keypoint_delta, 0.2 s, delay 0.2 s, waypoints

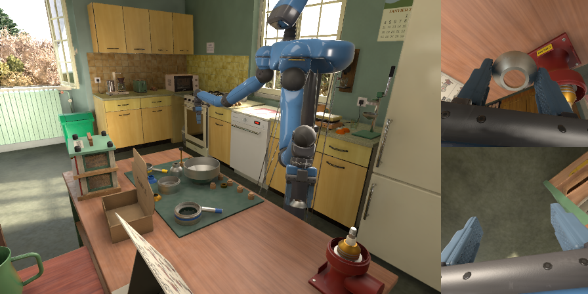R -174 509 2074, 0 100 0, 14 0 -99, 94. L 272 461 751, -6 96 -29, 98 0 -20, 59. Base. Camera 1453, 1 34 94, 100 -2 0

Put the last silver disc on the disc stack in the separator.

R500500500 L553478415506504529519504503 B500500500
